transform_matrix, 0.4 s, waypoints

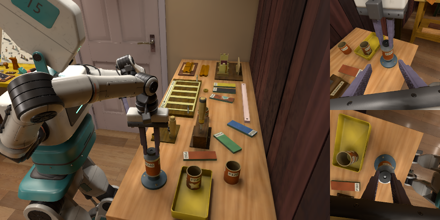R 424 -121 147, 0 0 -100, -100 3 0, 31. L 380 1 186, 33 -67 -67, -90 -44 0, 76. Base. Camera 538 -739 705, -8 84 -53, 100 7 -4
right matrix: -0.025 -1.000 0.001 0.424 -1.000 0.025 0.004 -0.121 -0.004 -0.001 -1.000 0.147; gripper: 0.031
left matrix: 0.288 -0.900 0.328 0.380 -0.601 -0.437 -0.669 0.001 0.745 -0.004 -0.667 0.186; gripper: 0.076
base: 0.000 0.000 0.000

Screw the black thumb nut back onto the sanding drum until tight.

right matrix: 0.159 -0.987 0.002 0.423 -0.987 -0.159 0.001 -0.121 0.000 -0.002 -1.000 0.145; gripper: 0.042
